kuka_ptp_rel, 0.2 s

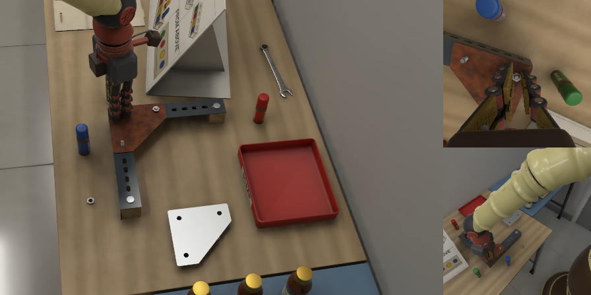R joints -58 25 29 85 0 41 -167, 358 517 66, 0 1 -100, -70 71 0, 11. Torso joints 198. Camera 634 -288 1079, -4 60 -80, 97 20 11

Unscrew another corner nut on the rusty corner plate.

PTP_REL {A1 0.12, A2 0.21, A3 -0.13, A4 -0.19, A5 0.38, A6 0.44, A7 -0.72}
GRIP(25.8)
